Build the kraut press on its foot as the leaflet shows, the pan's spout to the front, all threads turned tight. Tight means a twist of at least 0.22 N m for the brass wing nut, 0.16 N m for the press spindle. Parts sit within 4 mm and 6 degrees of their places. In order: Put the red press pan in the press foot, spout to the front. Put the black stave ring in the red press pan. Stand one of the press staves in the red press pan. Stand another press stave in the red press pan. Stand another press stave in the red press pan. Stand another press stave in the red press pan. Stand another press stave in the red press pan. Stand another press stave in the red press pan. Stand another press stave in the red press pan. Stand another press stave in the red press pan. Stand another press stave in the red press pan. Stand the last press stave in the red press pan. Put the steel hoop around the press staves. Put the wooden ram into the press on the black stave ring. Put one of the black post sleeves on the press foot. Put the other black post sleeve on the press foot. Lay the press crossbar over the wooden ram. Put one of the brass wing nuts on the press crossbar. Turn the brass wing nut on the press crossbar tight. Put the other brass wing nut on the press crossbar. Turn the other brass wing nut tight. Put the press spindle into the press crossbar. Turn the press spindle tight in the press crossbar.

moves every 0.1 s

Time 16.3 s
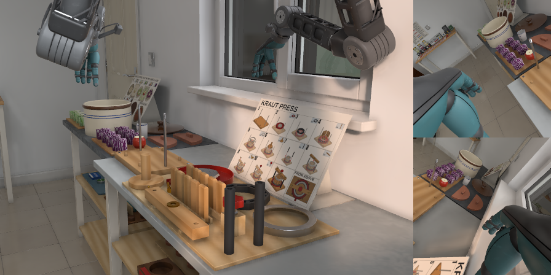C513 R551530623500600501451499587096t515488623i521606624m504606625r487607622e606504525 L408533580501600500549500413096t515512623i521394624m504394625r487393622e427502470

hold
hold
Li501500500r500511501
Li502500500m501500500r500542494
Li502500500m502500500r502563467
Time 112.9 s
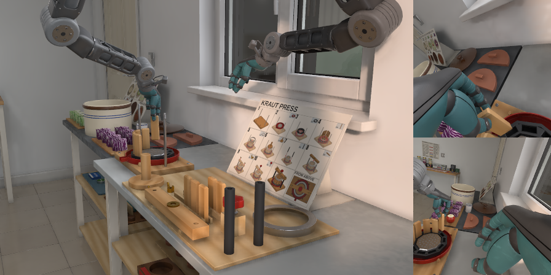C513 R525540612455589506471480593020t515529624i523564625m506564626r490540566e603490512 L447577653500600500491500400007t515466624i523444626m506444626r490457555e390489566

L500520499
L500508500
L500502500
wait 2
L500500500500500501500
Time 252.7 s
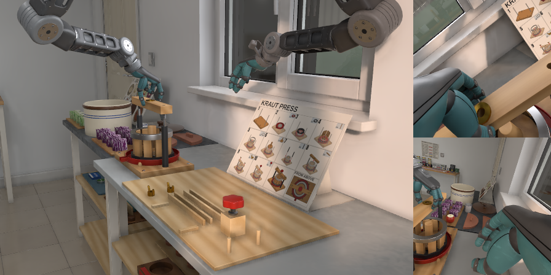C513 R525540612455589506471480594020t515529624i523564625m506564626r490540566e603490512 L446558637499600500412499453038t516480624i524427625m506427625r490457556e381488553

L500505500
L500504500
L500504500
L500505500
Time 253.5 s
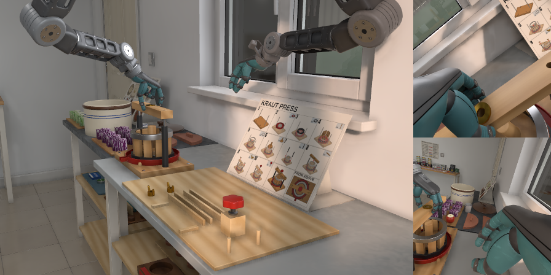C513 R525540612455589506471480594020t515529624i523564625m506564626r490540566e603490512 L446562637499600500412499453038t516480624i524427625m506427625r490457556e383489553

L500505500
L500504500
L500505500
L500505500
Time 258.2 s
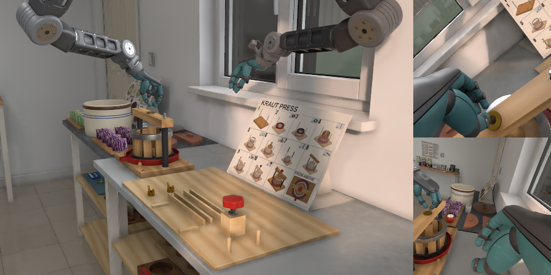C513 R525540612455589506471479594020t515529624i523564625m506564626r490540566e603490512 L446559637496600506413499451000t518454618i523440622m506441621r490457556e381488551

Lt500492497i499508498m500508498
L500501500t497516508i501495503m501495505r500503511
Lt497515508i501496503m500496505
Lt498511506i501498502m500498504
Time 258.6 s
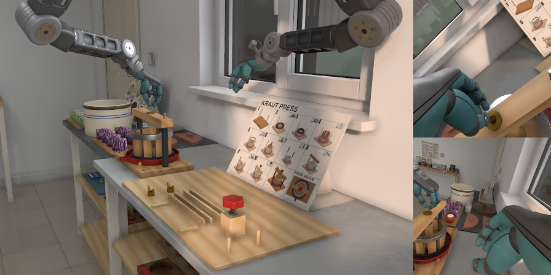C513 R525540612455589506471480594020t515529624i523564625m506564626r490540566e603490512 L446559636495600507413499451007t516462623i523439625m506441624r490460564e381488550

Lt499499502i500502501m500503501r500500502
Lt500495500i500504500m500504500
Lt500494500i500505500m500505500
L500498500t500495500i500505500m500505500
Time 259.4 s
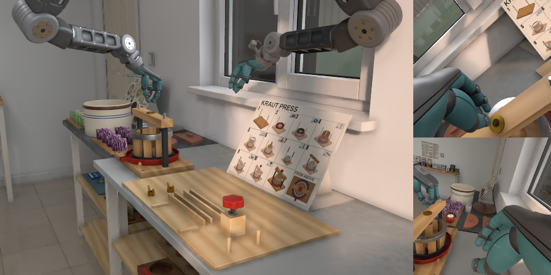C513 R525540612455589506471479594020t515529624i523564625m506564626r490540566e603490512 L447554634495600507413499451010t515465625i524440626m506439626r490460566e379486549

L511492460499500499500i500489500
L515498451498500499500m500498499
L516503446
L517506446499499499500e499499463
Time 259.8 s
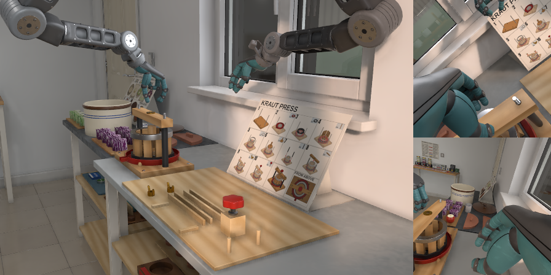C513 R525540612455589506471480594020t515529624i523564625m506564626r490540566e603490512 L453552615496600505413499451032t515477625i524429626m506429625r490460566e375484537

L516512447498499499500e503501462
L516519448498500499500e507502464
L514527452
L513533455499500499500
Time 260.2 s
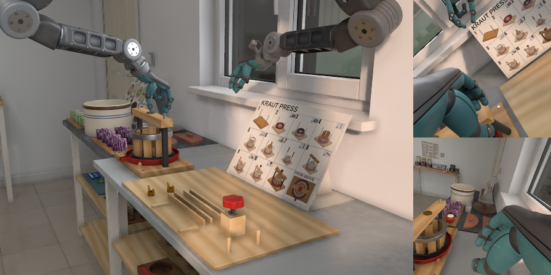C513 R525540612455589506471480594020t515529624i523564625m506564626r490540566e603490512 L460559594497600504413500450033t515477625i524429626m506429625r490460566e378485522

L513537458
L512538459499500499500
L512539459
L512539459498500500500
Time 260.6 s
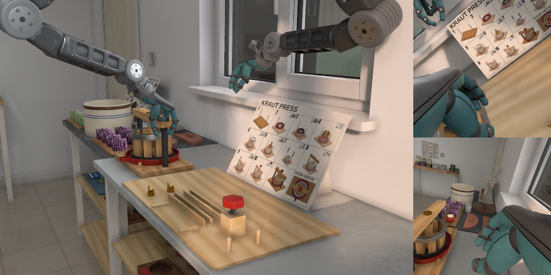C513 R525540612455589506471480594020t515529624i523564625m506564626r490540566e603490512 L465575576499600502413500450033t515477625i524429626m506429625r490460566e384487511

L513538459
L512538460499500499500
L511539462
L510538467499500499500
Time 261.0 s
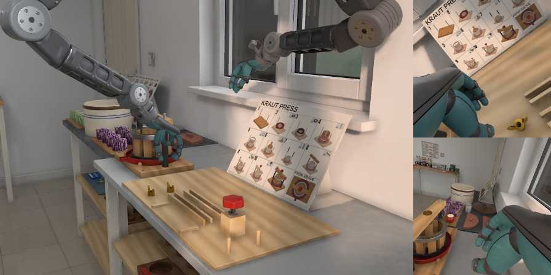C513 R525540612455589506471480594020t515529624i523564625m506564626r490540566e603490512 L470591559499600501413500450033t515477625i524429626m506429625r490460566e393489504

L507531478
L502523491
L500512498
L500504501
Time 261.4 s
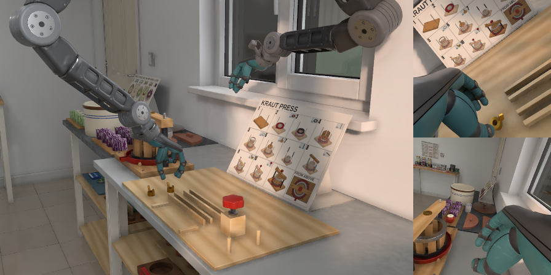C513 R525540612455589506471480594020t515529624i523564625m506564626r490540566e603490512 L472602553500600500413500450033t515477625i524429626m506429625r490460566e397492505

hold
hold
L500504500
L499509500500501500500
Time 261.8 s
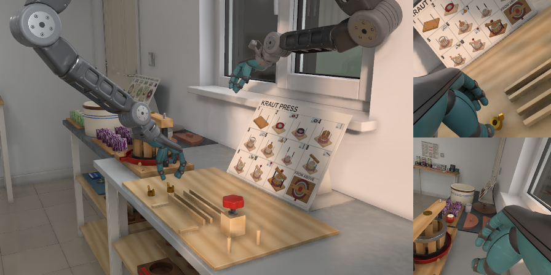C513 R525540612455589506471480594020t515529624i523564625m506564626r490540566e603490512 L472602553500600500413500450033t515477625i524429626m506429625r490460566e397493506

L499516500
L498521501500501500500t500492500i500506500m500505500
L500519500
L500513500t500493500i500506500m500505500
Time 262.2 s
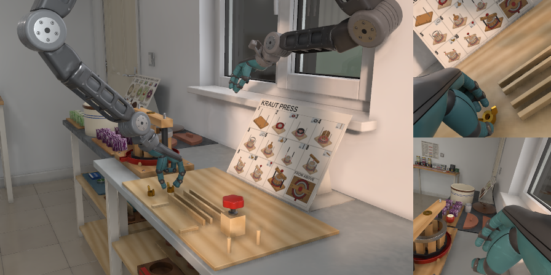C513 R525540612456589506471480594020t515529624i523564625m506564626r490540566e603490512 L472610554500600500413500451023t515471625i524434626m506433625r490460566e399496511

L500507499t500494500i500506500m500505500
Lt500499499i500506500m500505500
Li500501499m500505500
Lt500498499i499502499m500501500
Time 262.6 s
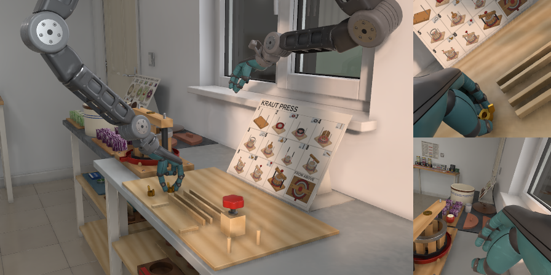C513 R525540612455589506471480594020t515529624i523564625m506564626r490540566e603490512 L472612553500600500413500451017t515470625i524438626m506438625r490460566e400496512

Lt501490498i499504499m500501499r500500499
Lt501484496i499507499m500503498r500500497
Lt502482495i499509498m500507497
Li499510497r500500497
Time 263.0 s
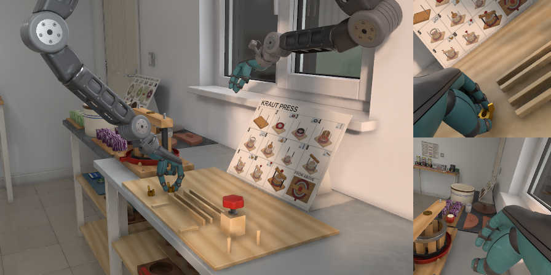C513 R525540612455589506471480594020t515529624i523564625m506564626r490540566e603490512 L472612553500600500413500451014t515467624i524438626m506438625r490460564e400496512

Lr500500497
hold
Lr500500497
hold
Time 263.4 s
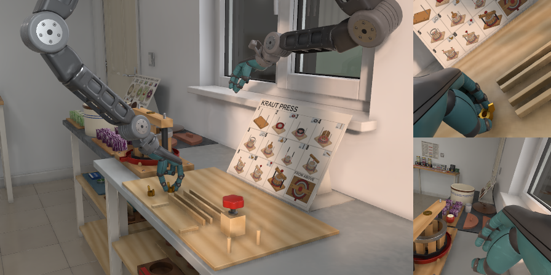C513 R525540612455589506471480594020t515529624i523564625m506564626r490540566e603490512 L472612553500600500413500451013t515467624i525438626m507438625r490460560e400496512

L500499500r500499497
L500492500
L499483502500499500500
L495476508500495500500r500499498
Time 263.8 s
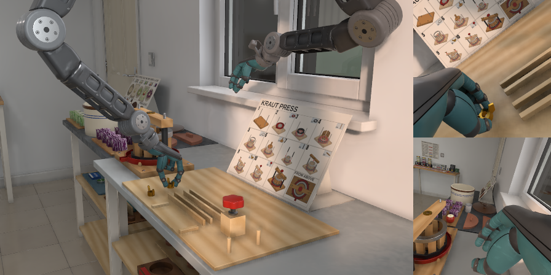C513 R525540612455589506471480594020t515529624i523564625m506564626r490540566e603490512 L471607554500600500413500450013t515467624i525438626m507438625r490459557e398495510

L490473516500490500500
L485472525500485500500
L481471531500482500500e510490471
L479470533500481500500e516491471
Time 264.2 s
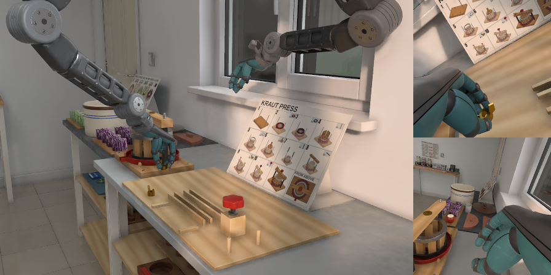C513 R525540612455589506471480594020t515529624i523564625m506564626r490540566e603490512 L464595565500600499427500432013t515467624i525438626m507438625r490458556e399490500

L479471533501480500500e519493474
L479471534501480501500e521496479
L480471534500480501500e517498487
L481472534500480500500e510500495
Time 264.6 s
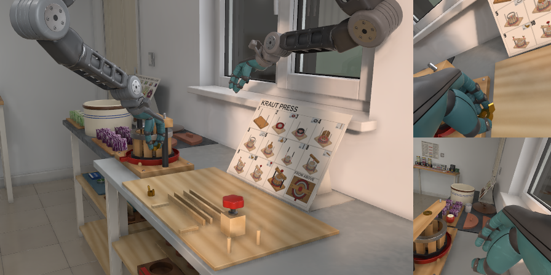C513 R525540612455589506471480594020t515529624i523564625m506564626r490540566e603490512 L455582579500600499449500414013t515467624i525438626m507438625r490458556e406488492

L481474534501480500500e505502501
L483476535501480500500e503506506
L484477536500480501500e502508511
L484480536500480501500e503510514
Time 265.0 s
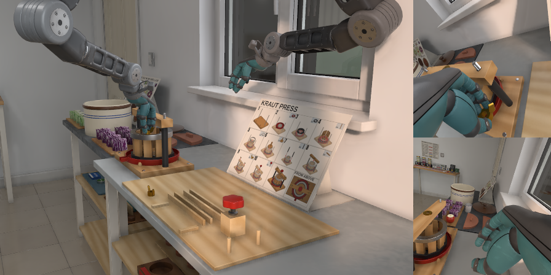C513 R525540612455589506471480594020t515529624i523564625m506564626r490540566e603490512 L448573594500600500476500403013t515467624i525438626m507438625r490458556e407490494

L485483536500480500500t504484495i497510497m499507497r500499500e505512517
L486486536500480500500e505513520
L487486537501480500500e504514524
L487486537501480500500e503514527
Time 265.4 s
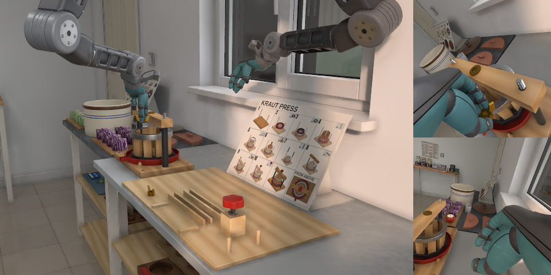C513 R525540612455589506471479594020t515529624i523564625m506564626r490540566e603490512 L442567609500600500505500400013t517467625i523438626m506440624r490457556e409496502

L488487537500481500500t500489497i499509497m500503499e502514531
L489487538500481501500m500502499e505513534
L491488538500480501500e508513535
L492490537500480500500t501487496m500503498e510512537
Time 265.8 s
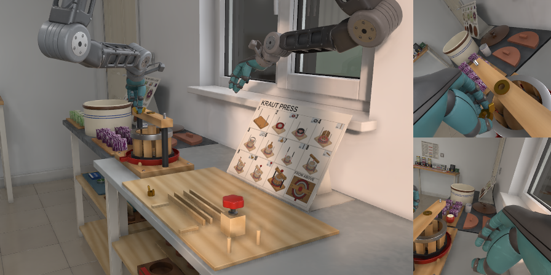C513 R525540612455589506471479594020t515529624i523564625m506564626r490540566e603490512 L437562625500600500534500406014t516468625i524438626m506439625r490457556e410501516

L492490538500480500500t501488497i499508498e509511540
L492490539500480500500m500503499e510508542
L493490539501480500500t501487496m500504499e510506544
L494490539501481500500i498509497e510503546
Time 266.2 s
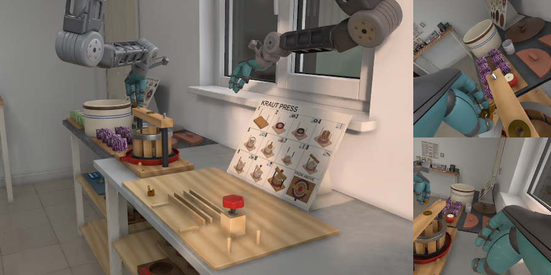C513 R525540612456589506471479594020t515529624i523564625m506564626r490540566e603490512 L434558641500600500560500420014t515467625i524438626m506438625r490457556e414505534

L494491539500481501500t502485495m500505498e509500548
L494490540500480501500e510496550
L494491539500480500500t502484494i498510496m500506497e510493549
L496492535500483500500t502484495i498511496e508491545
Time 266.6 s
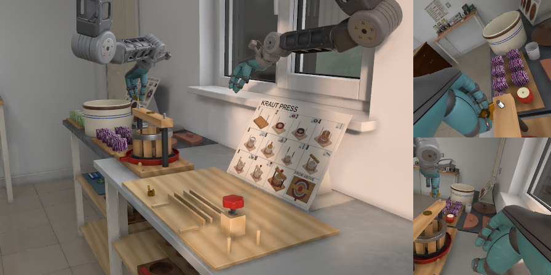C513 R525540612455589506471479594020t515529624i523564625m506564626r490540566e603490512 L431554658500600500580500440013t515467624i524438626m506439624r490457556e418504554

L497494529500486500500e505489539
L498501518500491500500m500505498e501491526
L498508509500495500500e499495513
L499508502t501487496i499509497m500504499e499498505
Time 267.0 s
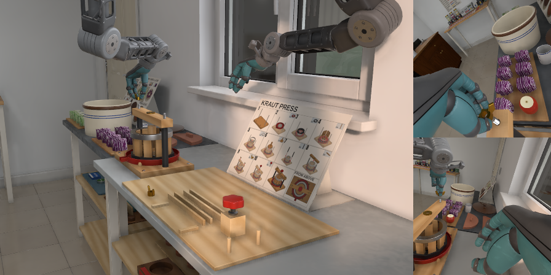C513 R525540612455589506471480594020t515529624i523564625m506564626r490540566e603490512 L430556665500600500586500450013t515467624i524438626m507439624r490457556e419500566

Lt501489497i499508498m500503500
L500500500m499503499
hold
hold
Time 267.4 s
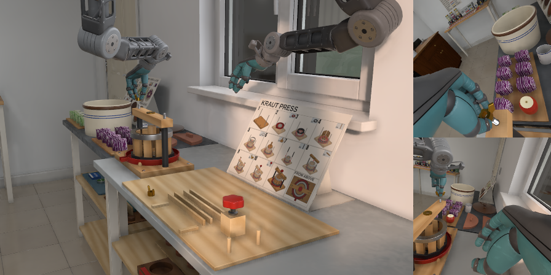C513 R525540612455589506471480594020t515529624i523564625m506564626r490540566e603490512 L430556665500600500586500450014t515467625i524438626m506439625r490457556e419500567

hold
L500501500
L501503500
L501504500
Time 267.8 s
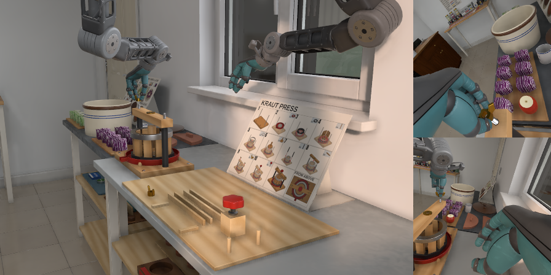C513 R525540612455589506471480594020t515529624i523564625m506564626r490540566e603490512 L430557665500600500586500450014t515467625i524438626m506439625r490457556e419500567

L501505500
L500505501
L500505501
L500505500
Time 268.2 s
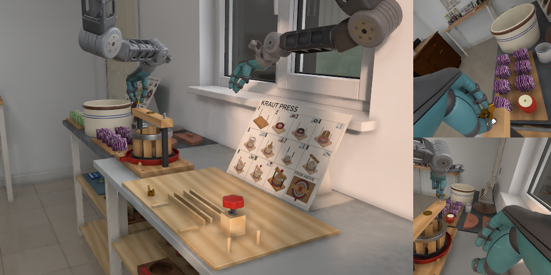C513 R525540612455589506471480594020t515529624i523564625m506564626r490540566e603490512 L430559665500600500586500449014t515467625i524438626m506439625r490457556e420500567

L501506499
L501506500
L500505500
L500505500
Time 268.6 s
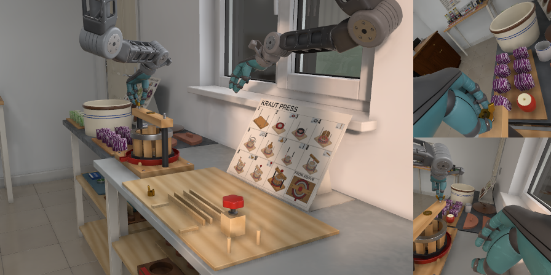C513 R525540612455589506471480594020t515529624i523564625m506564626r490540566e603490512 L430561665500600500586500450014t515467625i524438626m506439625r490457556e420500567

L500505500
L500505500
L500504500
hold
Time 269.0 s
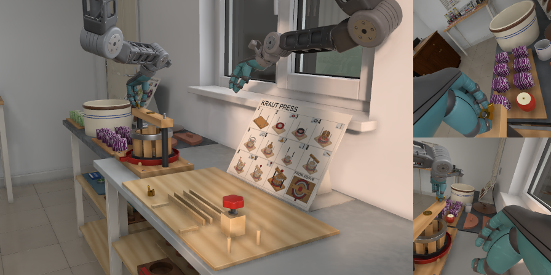C513 R525540612455589506471480594020t515529624i523564625m506564626r490540566e603490512 L430563665500600500586500450014t515467625i524438626m506439625r490457556e421500567

L500500500t501487496i498509497m500504499
Lt502486496i498510497
Lm500504498
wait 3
Lt502488497i499508497m500503499
Lt501495499i499503499m500501500
Lt500501500i500499500m500499500
Lt500503500i500497500m500497500
Lt500504500i500495500m500495500
Lt500512499i500488499m500488500r500501504
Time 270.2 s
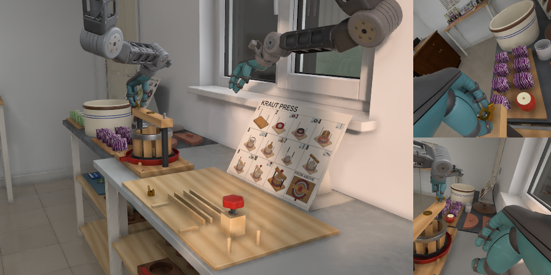C513 R525540612455589506471480594020t515529624i523564625m506564626r490540566e603490512 L430563665500600500586500450022t515471625i524434626m506434625r490457556e421500567

Lt500510499i500491499m500491500r500501505
Lt500506500i500495500r500501505
Lr500501505
Lm501500500r500501505
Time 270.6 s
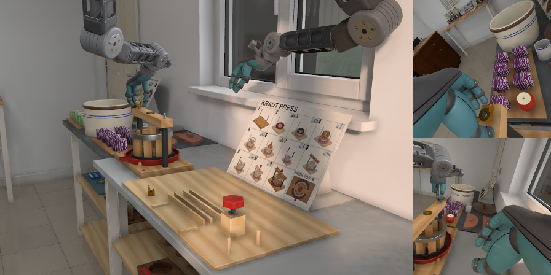C513 R525540612455589506471480594020t515529624i523564625m506564626r490540566e603490512 L430563665500600500586500450038t515480625i524426626m506427625r490459563e421500567

Lt500503500i500498500m501497500r500501504
L495498500500501500500t500506500i500494500m500494501
L488495500500502500500
L483496498500503500500m500497500
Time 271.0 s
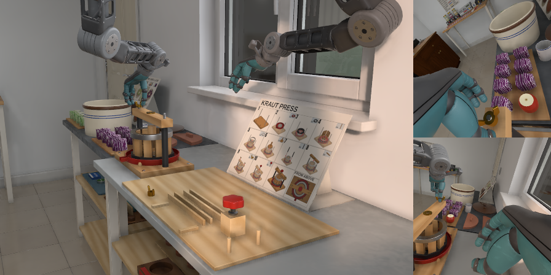C513 R525540612455589506471480594020t515529624i523564625m506564626r490540566e603490512 L427561665500600500585500448049t514485625i524421626m506421626r490460566e419500567

L481498496500503500500
L479500501500504500500
L478500509500505500500
L483499517500505500500t500499500
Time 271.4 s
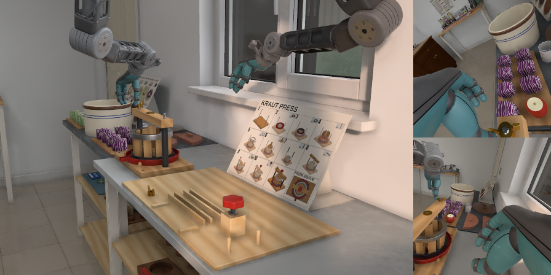C513 R525540612455589506471480594020t515529624i523564625m506564626r490540566e603490512 L419562666500600500582500442053t515489625i524421626m506421625r490460566e413499565

L490499523500505500500
L502499526500505500500t501496500
L512499524501505500500
L521500515501505500500t503496499
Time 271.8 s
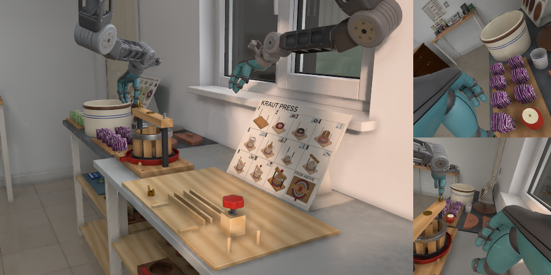C513 R525540612455589506471479594020t515529624i523564625m506564626r490540566e603490512 L420561676500600500577500437049t513485625i524420626m506421625r490460566e415497572

L526500506500505500500t503497499
L526501494500505500500t503499500
L521501485500505500500t503502500
L510502478500505500500t502504501
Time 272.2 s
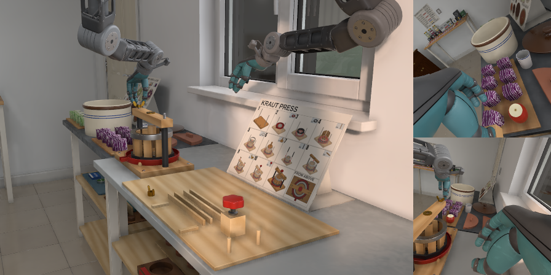C513 R525540612455589506471480594020t515529624i523564625m506564626r490540566e603490512 L430561673500600500572500431045t517481624i524421626m506421625r490460566e418498571

L501501477500504500500t501505501e484506478
L489501480500504500500t500506501
L481501485500505500500t498505500
L477500496500505500500t497504500
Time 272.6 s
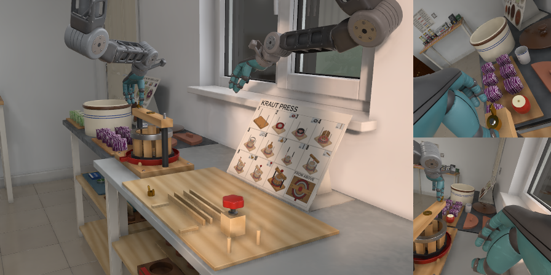C513 R525540612455589506471480594020t515529624i523564625m506564626r490540566e603490512 L425562666500600500567500426051t519487625i524421626m506421625r490460566e411499563

L476500506499505500500t495502500
L481499517499505500500
L488499524500505500500t496497500
L501499526501505500500t497495499
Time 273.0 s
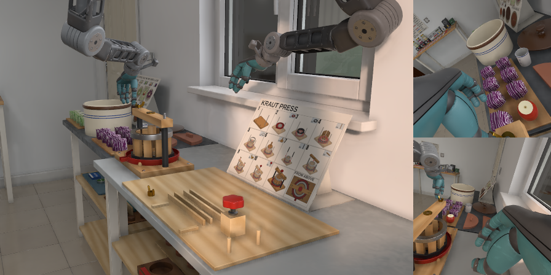C513 R525540612455589506471480594020t515529624i523564625m506564626r490540566e603490512 L419562673500600500562500422055t513491625i524420626m506421625r490460566e407497566

L512499524501505500500t499494499
L521499516500505500500t501494500
L525499507500505500500t503495500
L525500495500505500500t505497500
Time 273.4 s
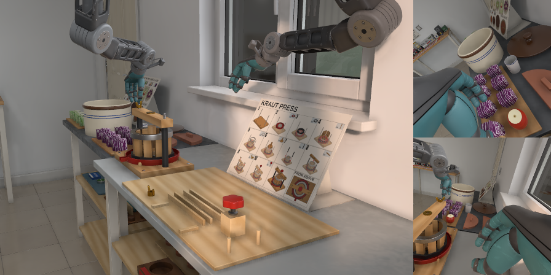C513 R525540612455589506471479594020t515529624i523564625m506564626r490540566e603490512 L427561678500600500556500417047t511483624i524420626m506421625r490460566e412496572

L522501485500505500500
L512501479500505500500t505502501
L501501476500505500500t503504501
L490501479500505500500t501505501
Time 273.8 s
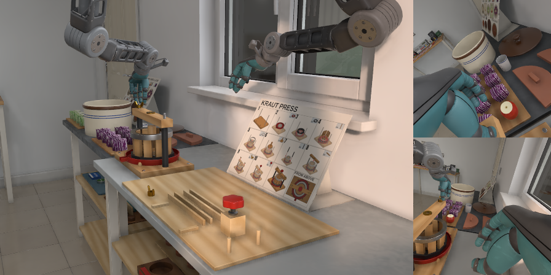C513 R525540612455589506471480594020t515529624i523564625m506564626r490540566e603490512 L431561670500600500549500413046t518482624i524420626m506421625r490460566e410498566

L482501485500505500500t499506501e477498485
L477500496500505500500t498505500e478495493
L476500505500505500500t497504500e483493501
L481500515500505500500t496502500
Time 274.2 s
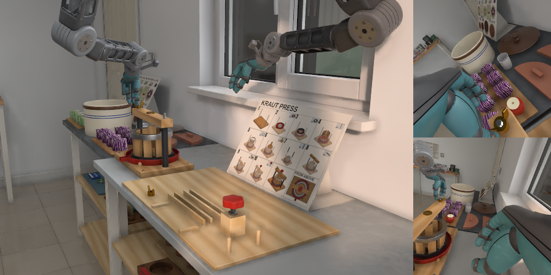C513 R525540612455589506471480594020t515529624i523564625m506564626r490540566e603490512 L423562668500600500543500410054t518490625i524420626m506421625r490460566e402497562

L488499523500505500500t495499500
L500499526500505500500t496497499
L511499524500505500500t497495499
L521499516500505500500t500494500
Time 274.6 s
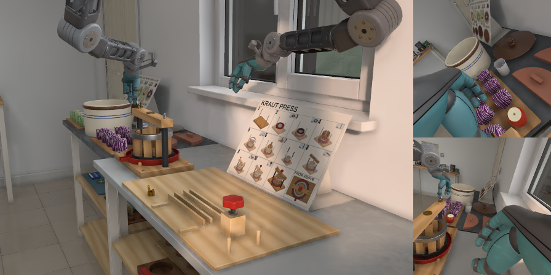C513 R525540612455589506471480594020t515529624i523564625m506564626r490540566e603490512 L424562678500600500536500407053t511489624i524420626m506421625r490460566e404494570

L526499508501505500500t502494500
L526500496501505500500t504495500
L522501486500505500500t504497500
L512502478499505500500t505500500
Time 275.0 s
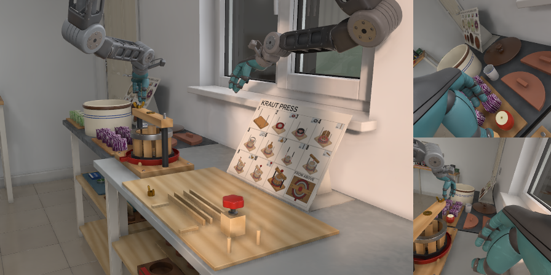C513 R525540612455589506471480594020t515529624i523564625m506564626r490540566e603490512 L433561676500600500529500404045t513481624i524420626m506421625r490460566e407495570

L503501475500504500500t504503501
L491501478500504500500t503505501
L482501484500505500500t501506501
L477501495500505500500t499506500
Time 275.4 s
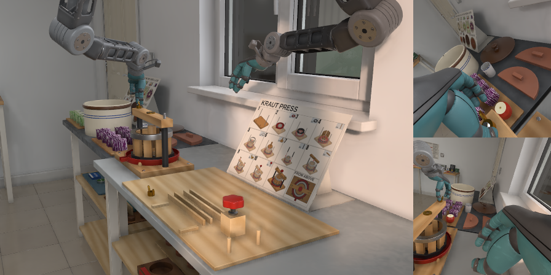C513 R525540612455589506471480594020t515529624i523564625m506564626r490540566e603489512 L430561668500600500522500402048t519484625i524420626m506421625r490460566e400496562

L476500504500505500500t497505500
L481500515500505500500t496503500
L487499523500505500500t495501500
L500498526500505500500t495498500
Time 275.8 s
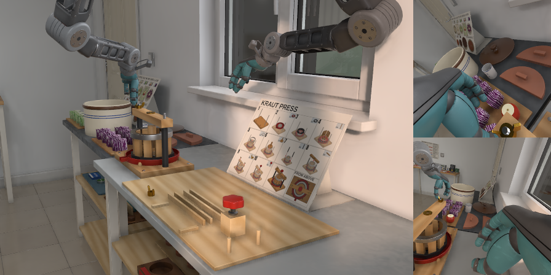C513 R525540612455589506471480594020t515529624i523564625m506564626r490540566e603490512 L423562674500600500515500401055t515491625i524420626m506421625r490460566e397493565

L510498524500505500500t496496500
L520499516500505500500t499494500
L525499508500505500500t501494500e509499511
L526500496500505499500t503494500
